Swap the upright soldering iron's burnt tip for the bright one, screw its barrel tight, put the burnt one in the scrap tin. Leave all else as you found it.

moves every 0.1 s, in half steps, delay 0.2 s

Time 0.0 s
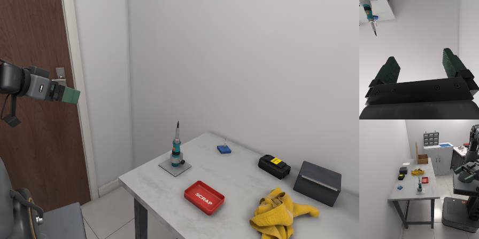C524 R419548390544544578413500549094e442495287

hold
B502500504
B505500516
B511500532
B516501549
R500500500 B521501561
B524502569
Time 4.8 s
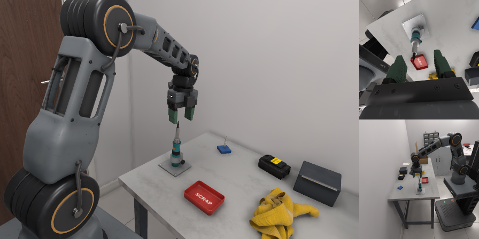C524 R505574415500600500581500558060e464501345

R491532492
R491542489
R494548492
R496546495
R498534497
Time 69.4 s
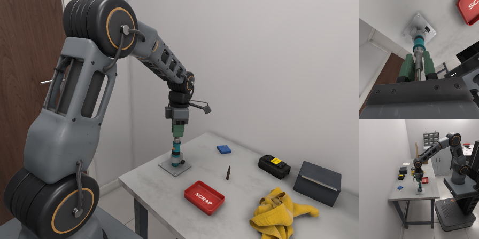C524 R503587413500600501538501407021e464502347

R500500500500378500500
R502500499500378500500
R502500499500378500500
R500500500500378500500
R500500500500376500500
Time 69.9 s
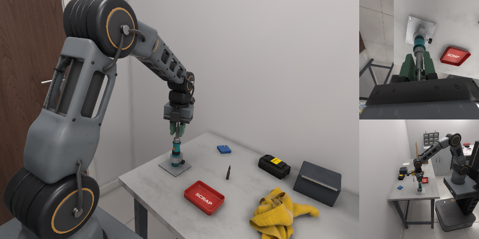C524 R503588413500600501600500491021e464502347

R500500500500378500500
R500500500502378499500
R500500500502378499500
R500500500499376498500
R500500500499378498500
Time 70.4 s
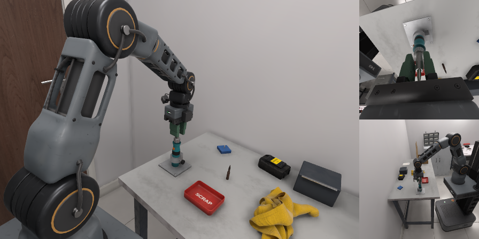C524 R503588413500600501553499585021e464502347

R500500500500378500500
R500500500500380500500
R500500500500394500500
R500500500500414500479
R500500500500448500500
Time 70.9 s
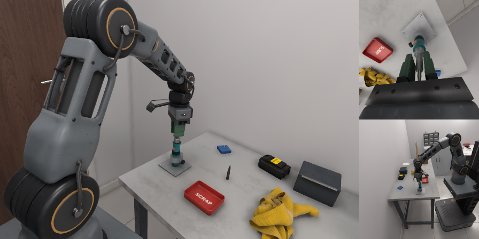C524 R503588413500600500450500587021e464502347

hold
hold
hold
hold
R500498500500506500500
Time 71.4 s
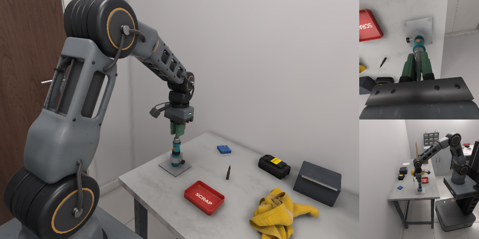C524 R503588413500600501426500567014e464502347

R500498500500534500500
R500500500500566500500
R500500500500594500500
R500500500500612500500
R500500500500620500500
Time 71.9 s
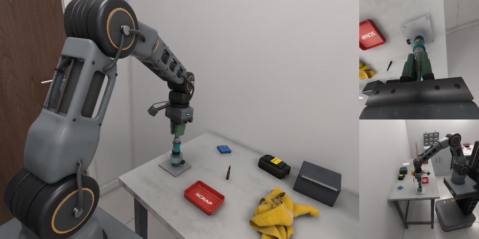C524 R503588413500600501451500587013e464502347

R500500500500622500500
R500500500500624500500
R500500500500624500500
R500500500500622500500
R500500500500622500500
